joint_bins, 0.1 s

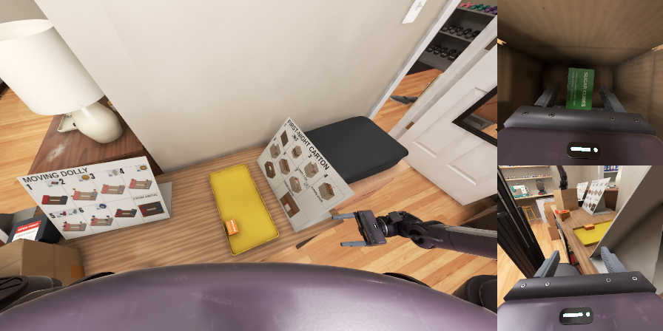R joints 64 76 -134 80 16 79 -142, 286 -327 132, -3 98 -21, 100 4 0, 80. L joints 34 96 -109 63 -26 9 19, 49 804 77, -22 34 -91, 84 54 0, 78. Torso joints 799. Base. Head 0 54. Camera 126 2 750, 59 0 -81, 0 -100 0

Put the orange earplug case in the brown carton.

128 128 128 128 128 128 128 185 129 143 140 139 116 126 119 180 128 128 128 128 128 128
